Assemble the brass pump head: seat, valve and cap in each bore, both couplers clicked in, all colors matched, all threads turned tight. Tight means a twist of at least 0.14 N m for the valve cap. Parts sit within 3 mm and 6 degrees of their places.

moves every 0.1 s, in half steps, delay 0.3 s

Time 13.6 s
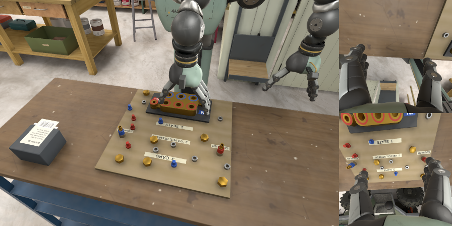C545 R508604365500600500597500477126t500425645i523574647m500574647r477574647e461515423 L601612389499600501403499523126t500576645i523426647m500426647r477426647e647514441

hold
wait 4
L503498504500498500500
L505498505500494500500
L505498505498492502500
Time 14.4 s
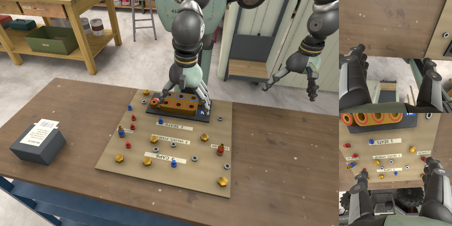C545 R508604365500600500597500477126t500425645i523574647m500574647r477574647e461515423 L601612389499600501403499523126t500576645i523426647m500426647r477426647e647514441

L507498505498492502500e508506509
L509498506498490502500
L510498508499486504500e507506513
L508500509501484504500e509506513
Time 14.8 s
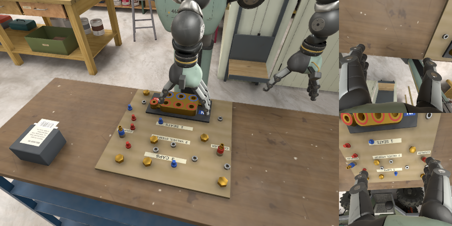C545 R508604365500600500597500477126t500425645i523574647m500574647r477574647e461515423 L603612390498600501402498518126t500576645i523426647m500426647r477426647e649516443

L510500508501484504500e511510514
L510502510499484506500e514516518
L508502511499482506500
L506504511502480508500
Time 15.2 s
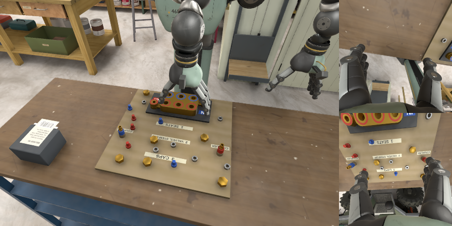C545 R508604365500600500597500477126t500425645i523574647m500574647r477574647e461515423 L605612391495600500400495507126t500576645i523426647m500426647r477426647e652518447

L504506511502478508500
L500508512502480508500
L496510513502480510500
L492510512502478512500e515536515
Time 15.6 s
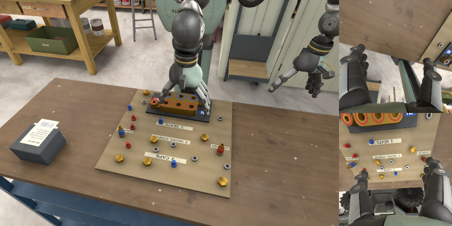C545 R508604365500600500597500477126t500425645i523574647m500574647r477574647e461515423 L606614392489599499401489492126t500576645i523426647m500426647r477426647e655523452

L490512510502478512500e517544513
R498498502 L486512511504480511500e513544506
L480512510505482513500e511546502
L473514507505482513500e510546500
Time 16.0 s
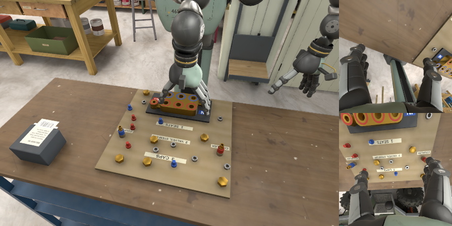C545 R508604366500600500597500477126t500425645i523574647m500574647r477574647e461515423 L605616394481598499405481476126t500576645i523426647m500426647r477426647e659530456

L469514506507482513500e507546493
L465512507509484513500e508548490
L460510506509486513500e503550483
L458510504508488511500e502546479
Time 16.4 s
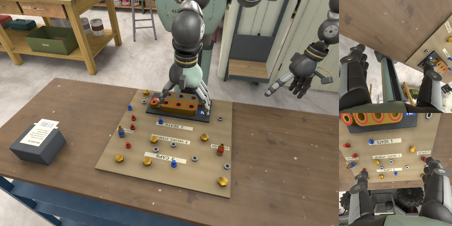C545 R508604365500600500597500477126t500425645i523574647m500574647r477574647e461515423 L599620395471596500411473462126t500576645i523426647m500426647r477426647e661539456

L456508502508490509500e499540474
L452506503508490509500e496536470
L452504503508490509500e492530471
L451500501507492507500
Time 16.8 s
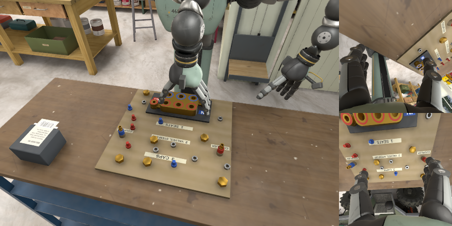C545 R508604365500600500597500477126t500425645i523574647m500574647r477574647e461515423 L590622396463593503418469452126t500576645i523426647m500426647r477426647e661548452

L451498501509494504500
Re508502498 L454498503509496502500e486518458
L457496500508496500500e484508460
L457492500506496499500e483502456
